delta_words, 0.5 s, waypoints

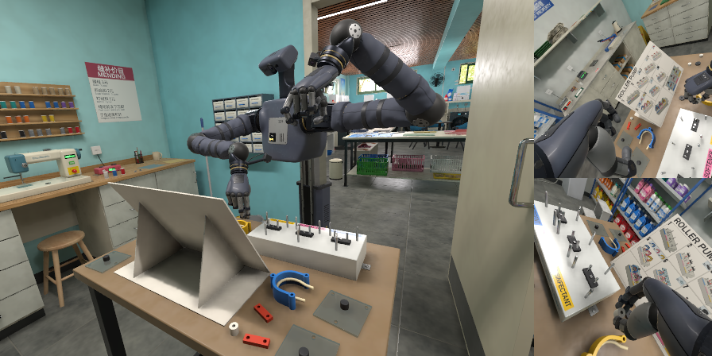R -94 316 775, 0 100 1, 1 1 -100, 10, tips 16 33 124, 24 59 125, 6 58 125, -10 41 57, -21 41 51. L 92 33 596, -1 100 0, 90 1 44, 29, tips 16 -16 107, 16 -77 108, 6 -44 74, -10 -40 66, -21 -39 59. Base. Camera 415, -2 25 97, 100 7 0

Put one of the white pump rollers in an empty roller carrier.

R right 91 up 35 near 45 cw 2 close 10t500510497i499495498m500495498r500501499l500499500 L right 0 open 1t501500500i499500500m500500500r500499499l500500500 B500500500
